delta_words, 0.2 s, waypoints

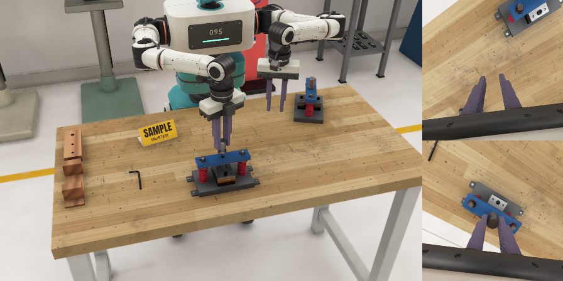R 21 821 1096, 0 100 0, 81 0 59, 25. L 201 790 1252, 0 100 0, -99 0 14, 31. Base. Camera 976, -1 59 80, 100 1 0

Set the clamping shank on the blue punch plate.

R right 2 down 4 near 1 tipaway 0 close 6 L right 0 tipnear 1 B500500500
